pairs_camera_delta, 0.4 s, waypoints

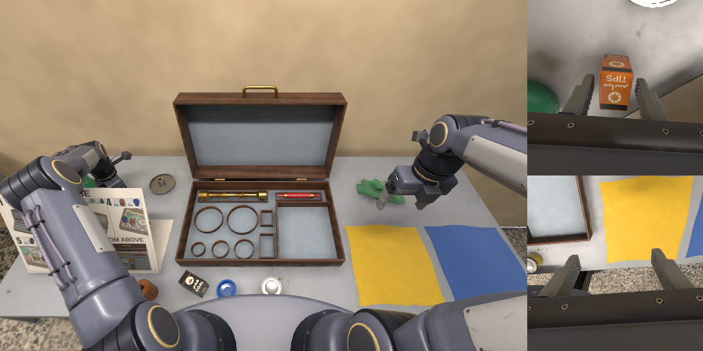R 333 70 579, 0 62 79, 100 0 0, 87. L -531 73 899, 0 62 78, 74 52 -42, 50. Base. Head 0 52. Camera 800, 0 -62 -78

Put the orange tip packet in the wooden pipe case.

R: position x=+1 y=+0 z=+0 rotation rx=-0.1 ry=-0.3 rz=-0.7 | L: position x=+0 y=+1 z=+1 grip=-6 | base forward=+0 left=+0 turn_left=+0.0 | head pan=+0.0 tilt=+0.3
